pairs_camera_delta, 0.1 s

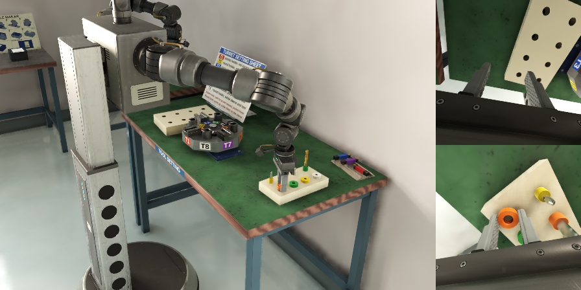R 230 144 1574, 0 89 45, -14 -45 89, 32. L -217 -357 2185, 0 90 44, 52 38 -77, 58. Base. Camera 889, 0 -89 -45

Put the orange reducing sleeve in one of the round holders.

R: position x=-1 y=-31 z=-13 grip=-32 | L: position x=+0 y=+0 z=+0 rotation rx=+0.0 ry=+0.0 rz=-0.1 | base forward=+0 left=+0 turn_left=+0.0
